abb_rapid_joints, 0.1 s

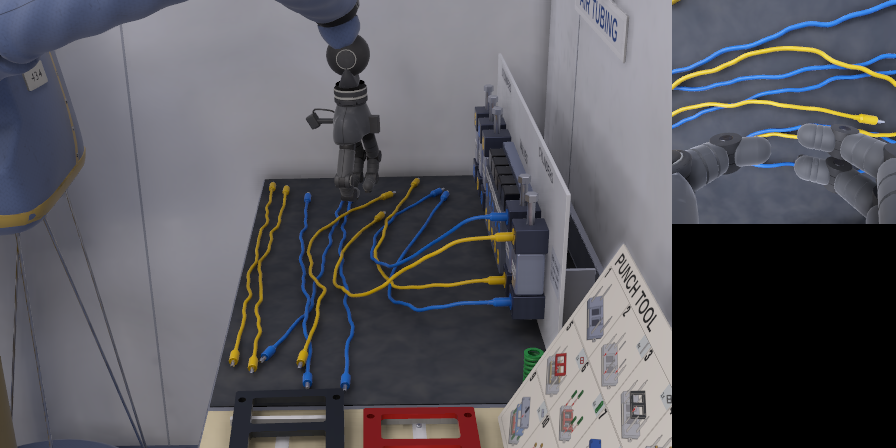R joints 114 20 -118 108 -65 13 103, 720 -27 108, 4 -1 -100, 28 96 0, 21, tips 0 -23 158, 15 21 160, -15 21 160. Torso joints 648. Base. Camera 773 -1792 821, -5 91 -40, 100 4 -3
MoveAbsJ [113.9,19.9,-118.5,108.4,-65.0,12.6,102.6], vmax, fine, tool0;
g_MoveTo 20.5;
Set_thumb [0.0,-22.5,158.0];
Set_index [15.2,20.5,159.6];
Set_middle [-15.2,20.5,159.6];
Set_torso [648.1];
Set_base [0.0,0.0,0.0];

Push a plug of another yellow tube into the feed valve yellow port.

MoveAbsJ [113.8,18.0,-118.2,107.1,-64.4,12.7,94.4], vmax, fine, tool0;
g_MoveTo 20.7;
Set_thumb [0.0,-22.3,158.2];
Set_index [15.2,20.8,159.8];
Set_middle [-15.2,20.8,159.7];
